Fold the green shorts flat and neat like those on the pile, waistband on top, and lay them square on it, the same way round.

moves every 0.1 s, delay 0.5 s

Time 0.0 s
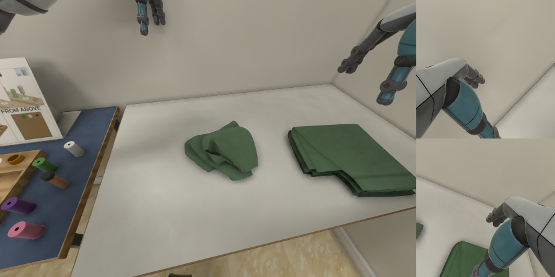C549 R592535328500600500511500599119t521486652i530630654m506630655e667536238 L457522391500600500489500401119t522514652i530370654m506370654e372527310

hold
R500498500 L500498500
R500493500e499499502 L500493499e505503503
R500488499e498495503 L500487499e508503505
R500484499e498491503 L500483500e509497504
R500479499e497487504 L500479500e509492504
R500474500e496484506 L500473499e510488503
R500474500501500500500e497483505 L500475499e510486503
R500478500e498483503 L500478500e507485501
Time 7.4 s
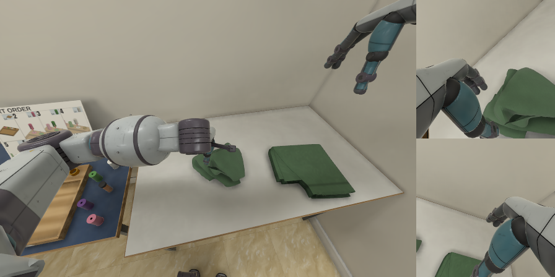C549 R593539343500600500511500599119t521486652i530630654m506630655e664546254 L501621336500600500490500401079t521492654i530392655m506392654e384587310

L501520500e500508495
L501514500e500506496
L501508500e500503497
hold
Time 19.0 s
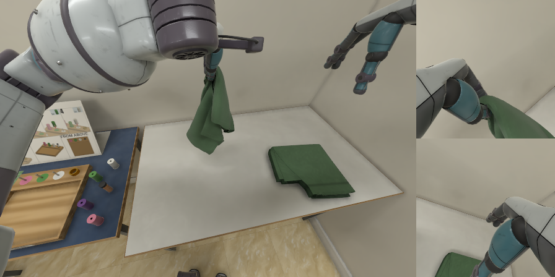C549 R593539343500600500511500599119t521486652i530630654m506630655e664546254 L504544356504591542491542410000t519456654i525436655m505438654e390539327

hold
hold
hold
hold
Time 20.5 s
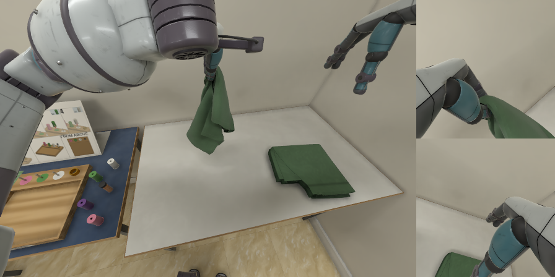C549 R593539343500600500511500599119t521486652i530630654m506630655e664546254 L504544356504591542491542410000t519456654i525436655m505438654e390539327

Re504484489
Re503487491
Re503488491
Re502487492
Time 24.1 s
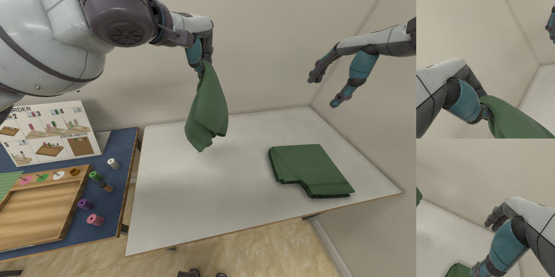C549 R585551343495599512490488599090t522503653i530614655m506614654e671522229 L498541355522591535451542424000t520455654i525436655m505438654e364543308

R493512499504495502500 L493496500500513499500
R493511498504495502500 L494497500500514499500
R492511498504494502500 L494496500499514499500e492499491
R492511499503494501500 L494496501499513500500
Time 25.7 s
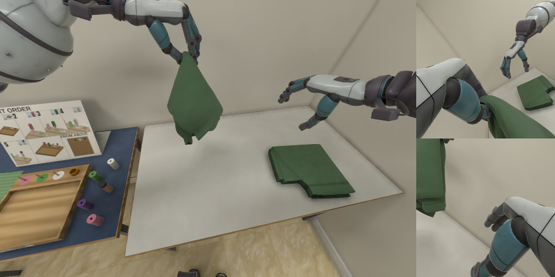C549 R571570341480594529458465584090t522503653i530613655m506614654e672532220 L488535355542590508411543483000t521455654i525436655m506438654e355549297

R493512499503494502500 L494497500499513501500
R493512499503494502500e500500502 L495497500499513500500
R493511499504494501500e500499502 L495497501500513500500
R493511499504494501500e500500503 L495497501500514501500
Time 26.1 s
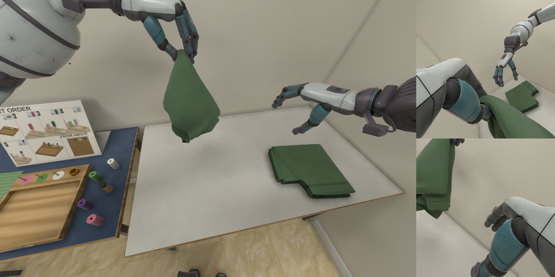C549 R568575341476592532452460578090t522503653i530613655m506614654e672534220 L486534354543590500410543501000t521455654i525436655m506438654e359551302

R492512499503494502500 L495497500499514501500
R493510500503495502500e499497507 L496496500499512501500
R495509500502496501500e500491506 L497497500500510501500
R496506499502496501500e499487506 L497498500500508501500e507498506
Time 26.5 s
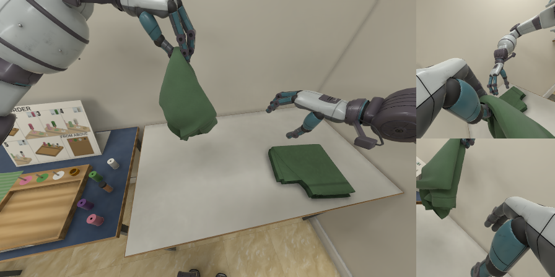C549 R565580341471589534446455571090t522503653i530613655m506614654e672534220 L484533354542590492412543519000t521455654i525435655m506438654e365553307

R497504498e499485506 L498498500500505501500
R499502499501499500500e499484504 L499498500500503501500e503496503
Le503500503
hold
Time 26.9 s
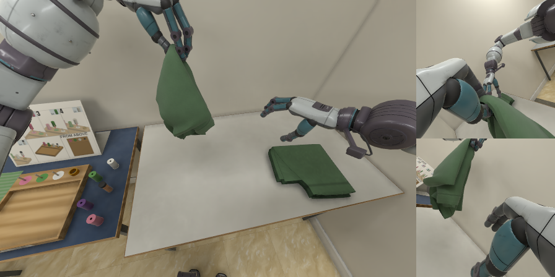C549 R562585340467587536441451564090t522503653i530613655m506614654e672533223 L482532354540590484417543535000t521455654i525435655m506438653e370553312

R500500500 L500499500
hold
hold
hold
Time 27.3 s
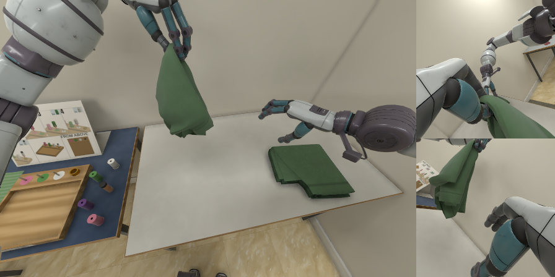C549 R561586340465586537440449562090t522503653i530613655m506614654e672527224 L481532354538591482418542539000t521455654i525435655m506438653e372553314

hold
hold
hold
hold
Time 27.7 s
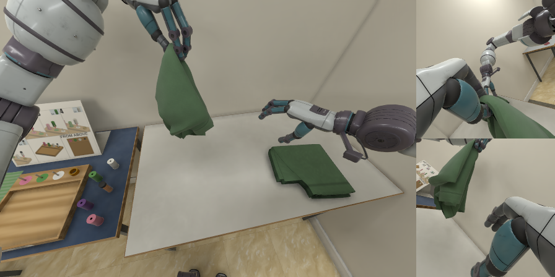C549 R561586340465586536440450562090t522503653i530613655m506614654e672527224 L481531354538591482418542539000t521455654i525435655m506438653e372553314

hold
hold
hold
R499501501499500501500
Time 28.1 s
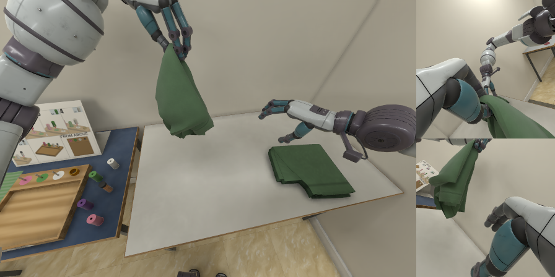C549 R561586340465586536440450562090t522503653i530613655m506614654e672527224 L481531354538591482418542539000t521455654i525435655m506438653e372553314

R497503502497500503500
R495505504495501505500e499501509 Le500499500
R494507506494502506500e498504511
R493510507492503508500e498504513
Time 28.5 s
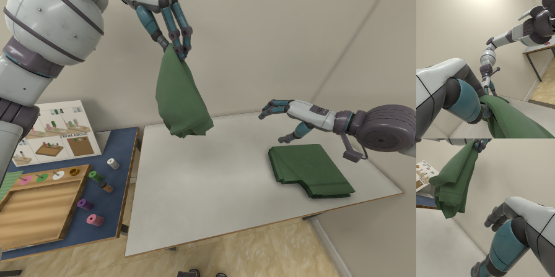C549 R561586340465586536440450562090t522503653i530613655m506614654e672527224 L481531354538591482418542539000t521455654i525435655m506438653e372553314

R492510508491503509500e498505516 Le502501501
R491510508490503510500e497506516
R491510508491503510500e497507516 Le501501500
R492512507491503509500e498512513 Le499499499
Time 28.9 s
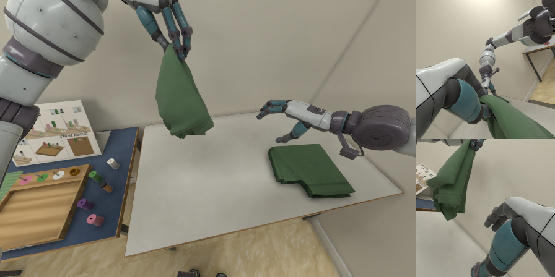C549 R559588342460586531444450566090t522503653i530613655m506614654e671527228 L481531354538591482418542539000t521455654i525435655m506438653e372552314

R493509507492503509500e497514510
R493510506492503509500e498519508
R494509506492503508500e498523507
R493509506493503508500e497524507
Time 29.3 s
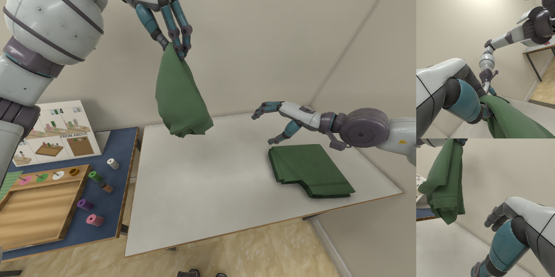C549 R554593344449583520454453576090t522503653i530613655m506614654e670530235 L481531354538591482418542539000t521455654i525435655m506438653e373553314

R492509507492503509500e497524507
R491511508491503510500e496524509
R490512508491503510500e496523509
R491512508491503510500e495522508
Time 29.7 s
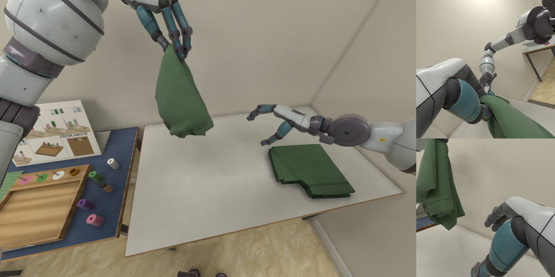C549 R550597347439578512463459584090t522503653i530613655m506614654e669538240 L481531354538591482418542539000t521455654i525435655m506438653e372553314

R491512507491503510500e495523507
R491511507491504510500e494523507
R490512507490504510500e494525506
R490512507491503510500e493526505
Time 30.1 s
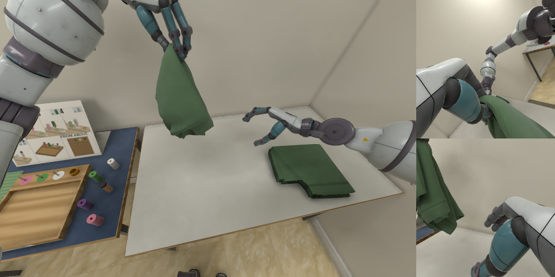C549 R546601350429570505472466590090t522503653i530613655m506614654e668548243 L481531354538591482418542539000t521455654i525435655m506438653e372553314

R490513507491503510500e492527505
R491512508491503509500e492526504
R490513507490503509500e491527503
R491511507490504510500e491527502
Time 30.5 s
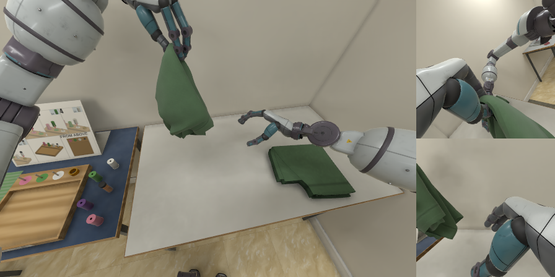C549 R541605353419559499481477595090t522503653i530613655m506614654e665558247 L481531354538591482418542539000t521455654i525435655m506438653e372553314

R491510505492503509500e491526501
R493510505493503507500e492523500
R494505504495502505500
R497504501497501503500
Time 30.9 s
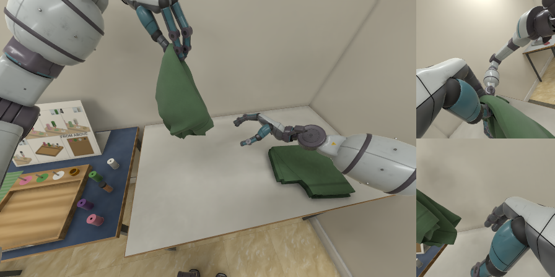C549 R537611356412546494488489599090t522503653i530613655m506614654e661571249 L481532354538591482418542539000t521455654i525435655m506438653e372553314

hold
R500501500
hold
hold
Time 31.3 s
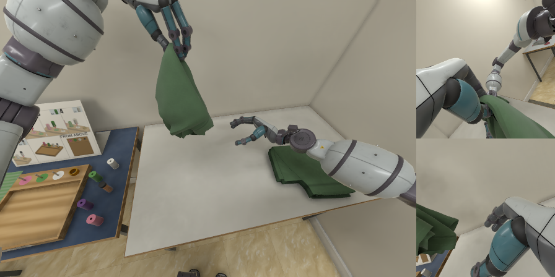C549 R533614358407536493492499600090t522503653i530613655m506614654e658580249 L481531354538591482418542539000t521455654i525435655m506438653e372553314

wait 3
R497499500499501501500t500502500i500499500m500498500
R494498500498501501500t499500500i500501500m500499500
R489497500496502502500t500507500i500497500m500498500
R484496500494502503500t500501500i500499500
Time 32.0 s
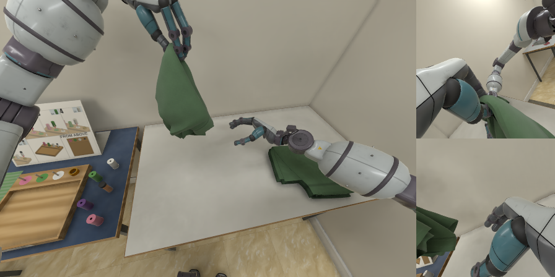C549 R533614358406535493493500600090t522503653i530613655m506614654e657581249 L481531354538591482418542539000t521455654i525435655m506438653e372553314

R482496500494502503500t500502500i500497500m500497500e499483518
R482496500494503503500t500508500i500495500m500496500e499477521
R482496498494502503500t500500499i500499500m500499500e498483518
R484496497495501503500t500498500i500500499e494510504
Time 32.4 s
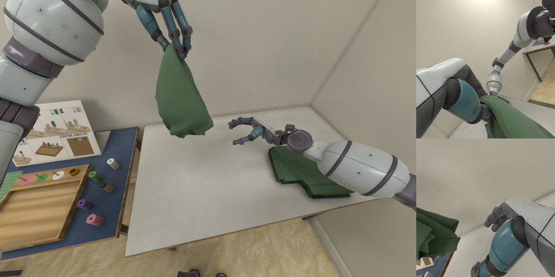C549 R530613359406532494495504600088t521505653i530613655m506612654e657578252 L481531354538591482418542539000t521455654i525435655m506438653e372553314

R488498499495502502500i500501500e492530493
R491499501495502502500e492529493
R488498501495502502500e491524498
R481498500495503503500e487526501
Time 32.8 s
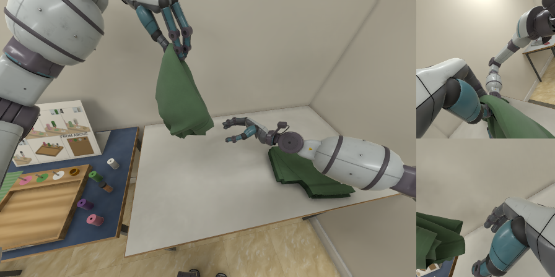C549 R522612359404527494498512599078t522511653i530609655m506609654e657571260 L481531354538591482418542539000t521455654i525435655m506438653e373553314

R477500500495503503500
R475499500
R475499500
R475499499
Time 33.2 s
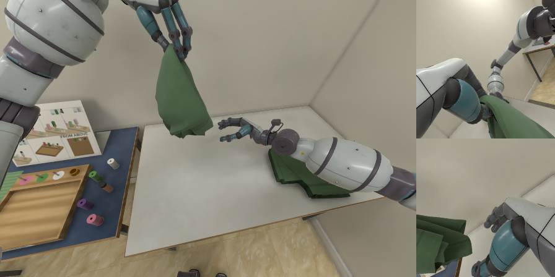C549 R517611359403524495500520598084t521506653i530610655m506610654e653582258 L481531354538591482418542539000t521455654i525435655m506438653e372553314

R476499499
R479500499
R483500500
R488500500
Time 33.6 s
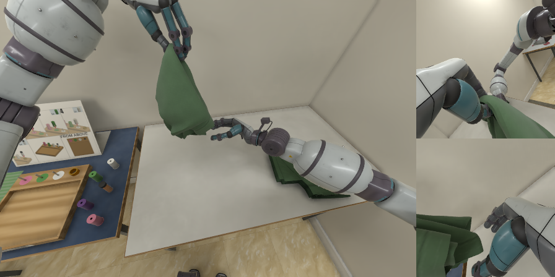C549 R506610359402521496502525597084t521506653i530610655m506610654e646594260 L481531354538591482418542539000t521455654i525435655m506438653e372553314

R493500500
hold
hold
hold
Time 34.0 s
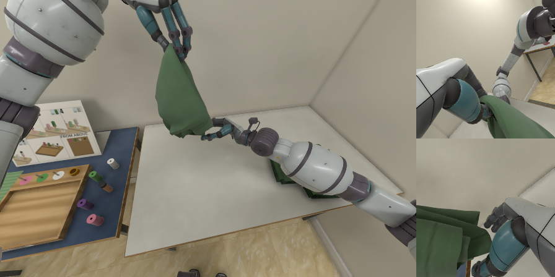C549 R497610358402521496502525597084t521506653i530610655m506610654e639602263 L481531354538591482418542539000t521455654i525435655m506438653e373553314

hold
Rt500502500i500499500m500498500
Rt500505500i500496500m500495500
hold
Rt500504500i500496500m500495500
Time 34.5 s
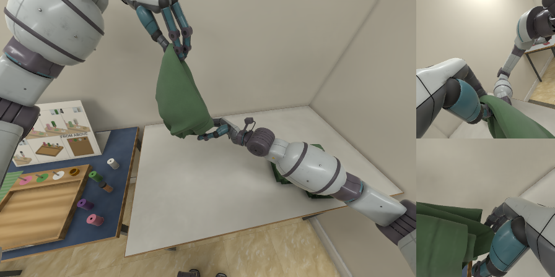C549 R495610358402521497502524597083t521506653i530610655m506610654e637604263 L481531354538591482418542539000t521455654i525435655m506438653e372553314

Rt500504500i500496500m500495500
Rt500504500i500496500m500495500
Rt500504500i500496500m500495500
Rt500504500i500495500m500495500
Rt500504500i500495500m500495500
Rt500504500i500495500m500495500
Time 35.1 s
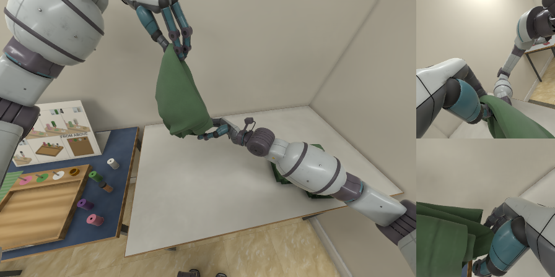C549 R495610358402521497502524597072t521512653i530604655m506603655e637604263 L481531354538591482418542539000t521455654i525435655m506438653e372553314

Rt500504500i500495500m500495500
Rt500504500i500495500m500495500
Rt500504500i500494500m500495500
Rt500504500i500494500m500495500
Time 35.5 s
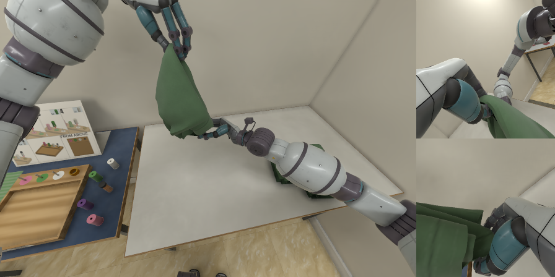C549 R495610358402521497502524597061t522516653i530599655m506597655e637604263 L481531354538591482418542539000t521455654i525435655m506438653e372553314

Rt500504500i500494500m500495500
Rt500505500i500494500m500495500
Rt500505500i500494500m500495500
Rt500505500i500494500m500495500
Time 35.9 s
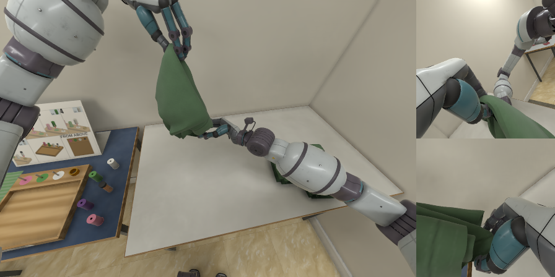C549 R495610358402521497502524597050t522521653i529592655m506590655e637604263 L481531354538591482418542539000t521455654i525435655m506438653e372553314

Rt500505500i500494500m500495500
Rt500505500i500494500m500495500
Rt500505500i500494500m500495500
Rt500505500i500494500m500495500
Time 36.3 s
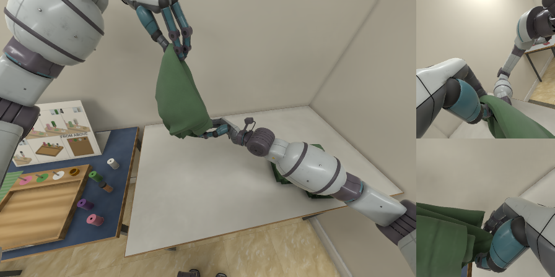C549 R495610358402521497502524597038t522526653i529585655m506584655e637604263 L481531354538591482418542539000t521455654i525435655m506438653e372553314

Rt499505500i500493500m500495500
Rt499506500i500493500m500495500
Rt500506500i500493500m500495500
Rt500506500i500493500m500495500
